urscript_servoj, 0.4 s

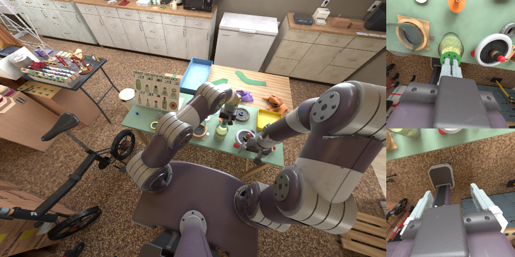R joints 4 5 29 130 1 15 -5, 301 -205 296, 1 0 -100, 0 -100 0, 94. L joints -29 56 14 64 0 44 29, 510 -58 217, 0 -1 -100, 0 -100 1, 7. Torso joints 938. Base. Camera 7 17 937, 48 14 -87, 27 -96 0
servoj([0.0690, 0.0952, 0.5001, 2.2774, 0.0157, 0.2622, -0.0846]) # right
rq_move(0) # right
servoj([-0.5011, 0.9839, 0.2522, 1.1228, 0.0030, 0.7741, 0.5012]) # left
rq_move(236) # left
set_torso([0.938])
set_base([0.000, 0.000, 0.0000])

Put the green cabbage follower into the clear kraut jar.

servoj([-0.5009, 1.0355, 0.2579, 1.0927, 0.0032, 0.7471, 0.5008]) # left
rq_move(254) # left
